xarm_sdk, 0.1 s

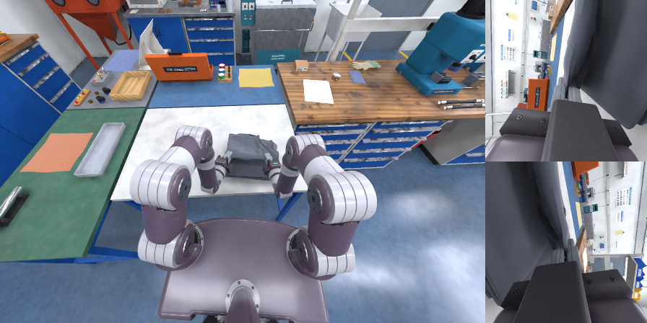R 501 -100 940, 93 24 -26, 27 0 96, 9. L 504 97 940, 93 -26 -27, -28 1 -96, 9. Base. Camera 13 3 1630, 55 3 -84, 5 -100 0
right.set_servo_cartesian([500.8, -99.8, 939.9, 105.4, -4.0, 103.3])
right.set_gripper_position(83)
left.set_servo_cartesian([503.9, 96.8, 939.7, -105.8, -3.8, -104.8])
left.set_gripper_position(80)
base.move(0.0, 0.0, 0.0)

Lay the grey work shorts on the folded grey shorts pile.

right.set_servo_cartesian([484.7, -99.7, 925.9, 105.4, -4.0, 103.3])
right.set_gripper_position(43)
left.set_servo_cartesian([487.9, 96.9, 924.8, -105.8, -3.8, -104.9])
left.set_gripper_position(41)
